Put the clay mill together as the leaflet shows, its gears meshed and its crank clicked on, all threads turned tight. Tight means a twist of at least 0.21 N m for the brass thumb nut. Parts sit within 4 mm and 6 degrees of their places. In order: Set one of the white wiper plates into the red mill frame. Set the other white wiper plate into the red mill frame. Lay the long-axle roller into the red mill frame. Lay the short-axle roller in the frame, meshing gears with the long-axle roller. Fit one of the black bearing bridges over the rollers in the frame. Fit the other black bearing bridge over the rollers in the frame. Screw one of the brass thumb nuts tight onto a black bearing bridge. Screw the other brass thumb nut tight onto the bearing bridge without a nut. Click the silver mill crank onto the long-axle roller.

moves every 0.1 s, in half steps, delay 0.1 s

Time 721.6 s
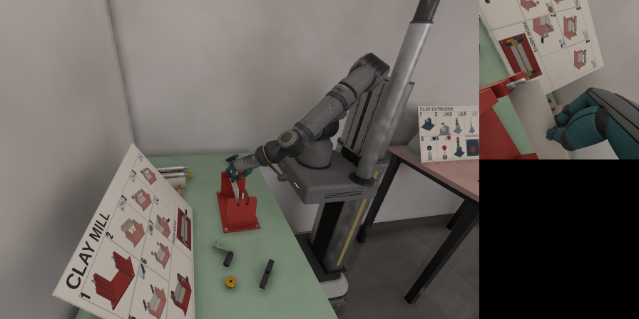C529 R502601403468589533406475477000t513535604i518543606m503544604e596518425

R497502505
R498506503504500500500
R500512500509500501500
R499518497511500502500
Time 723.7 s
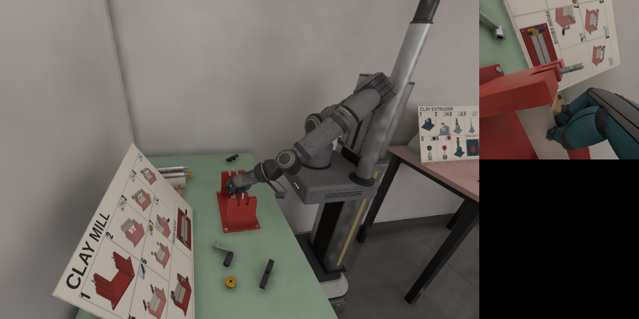C529 R502615403468587538406476475000t513535604i518543606m504544605e598529412

Rt500499500i500501500m499501500
Rt500499500i500502500m499502500
Rt500498499i500502499m500502499
Rt500495499i500507499m499506499
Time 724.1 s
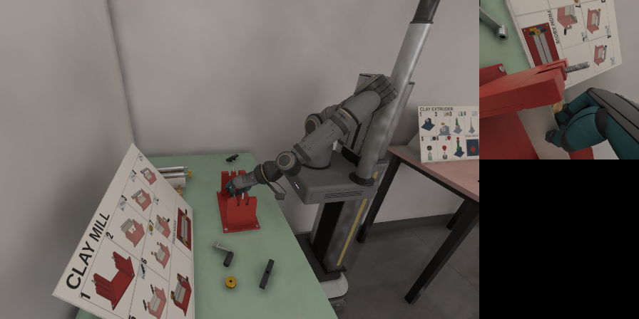C529 R502616402468587538406476475001t512532604i518545606m503546605e598530412

Rt500492500i500510499m500507500
Rt500494501i500507500m500505501
Rt500497501
R499498502
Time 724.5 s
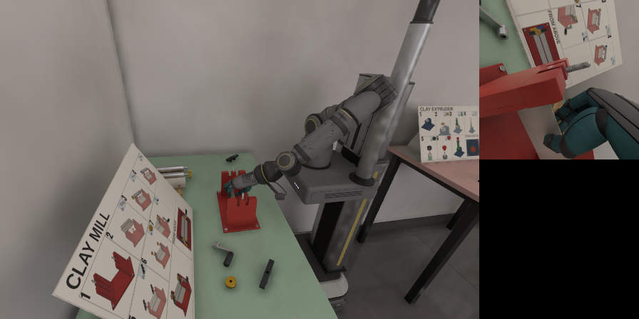C529 R502616402468587538406476475015t512526604i518553605m503553605e598530412

R499490502i500499500
R499480502
R497470501
R497468501
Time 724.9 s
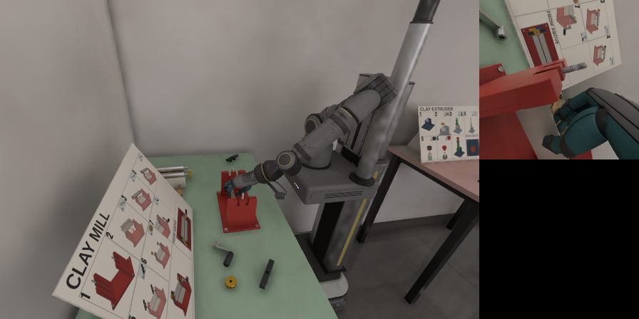C529 R502615402468587538406476475016t512525604i518553605m503553605e598529413

R497476501
hold
hold
hold
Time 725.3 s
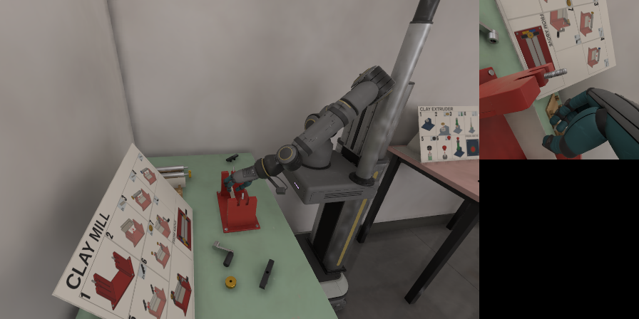C529 R502611402468587538406476475016t512525604i518553605m503553605e597525416

R489486507499492497500t500497500i500503500m500503500
R477474511499484494500t500496500i500505500m500504500
R459460521496470491500e492478521
R444456529496458488500e491488511
